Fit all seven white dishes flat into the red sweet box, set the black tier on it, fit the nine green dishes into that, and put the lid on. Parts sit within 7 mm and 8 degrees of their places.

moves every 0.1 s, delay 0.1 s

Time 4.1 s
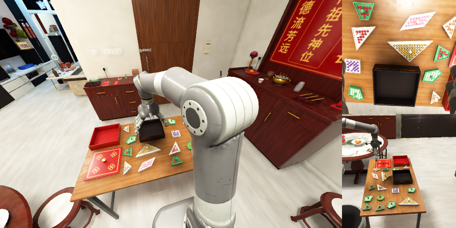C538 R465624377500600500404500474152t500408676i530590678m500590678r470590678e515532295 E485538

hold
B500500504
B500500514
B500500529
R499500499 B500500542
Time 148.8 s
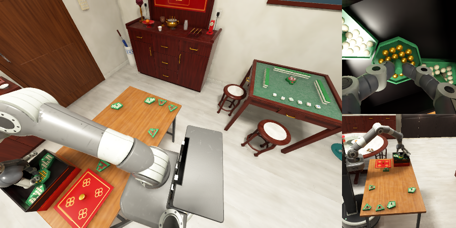C553 R312675278493600506432491573007t500483675i530626656m500513678r470623658e402561298 E424553

R501504500
R501503500
R500502500
R500501500
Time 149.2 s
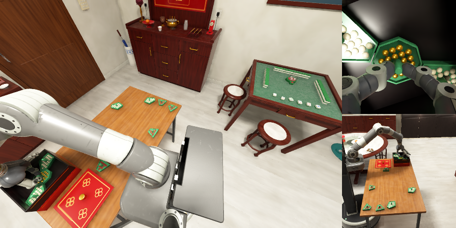C553 R313678278493600506432491573007t500483675i530626656m500513678r470623658e401562299 E424553

R500501500
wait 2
Rt500506498m500491497r500502498
Rt500499500m500499500r500501500
Rt500498500m500501500
Rt500497500m500502500r500499501
Rt500496500m500503500
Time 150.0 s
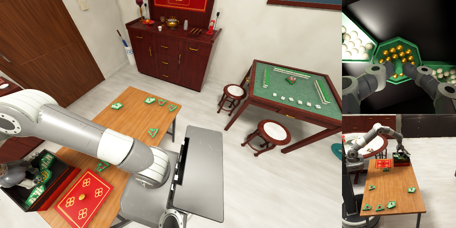C553 R312678278493600506432491573009t500482675i530626656m500514678r470625657e401562298 E424553

Rt500495500m500506500r500501499
Rt500494501i500499501r500503497
hold
Rt500495501r500504496
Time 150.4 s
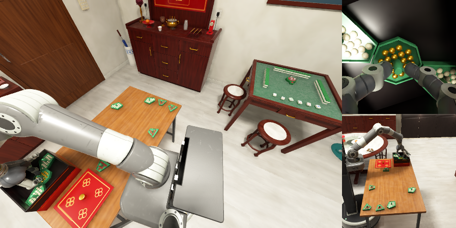C553 R312678278493600506432491573018t500478675i530626656m500519678r470622660e401562298 E424553

hold
R500494500
R500483500t500497501
R500472500t500501500r500505496
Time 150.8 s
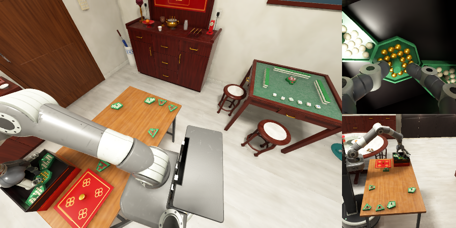C553 R313676278493600506432491573024t500474676i530625656m500521678r470622660e401562298 E424553

R501467500t500503500e510488500
R500474500r500503497e507492501
R499488500
hold
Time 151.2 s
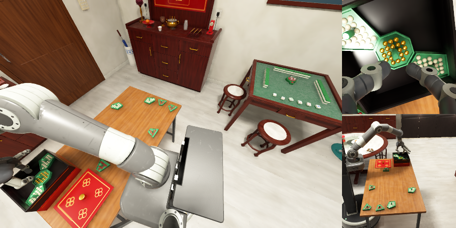C553 R312664278493600506432490573022t500476676i530625656m500521678r470625656e405557298 E424553

R500500500t500501500r500499501
hold
hold
R505500512
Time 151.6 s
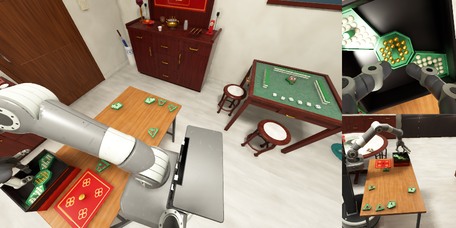C553 R313664278493600506432491573021t500477676i530625656m500521678r470625657e405557298 E424553

R510500524500498500500
R515499537500496500500
R519500545500494500500
R521500551500492500500
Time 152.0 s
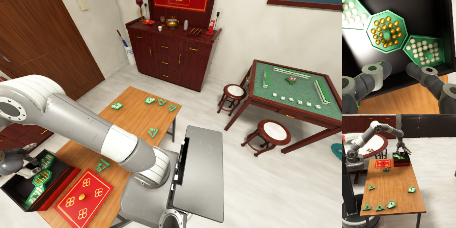C553 R318664290493600506429490570021t500477676i530625656m500521678r470624657e409554303 E424553

R523500555500491499500e522492528
R523500556500491499500e523494529
R523500557500491500500e523495526
R524500556500491500500e523496524
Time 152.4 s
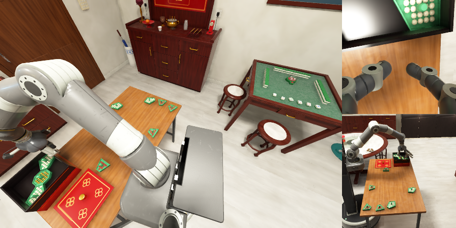C553 R327665314492600505420490559021t500477676i530625657m500521678r470624657e419550314 E424553

R524500556500490499500e522498523
R523500557500490499500e520500523
R523500557500491500500e520501523
R524500556500491500500e520503523
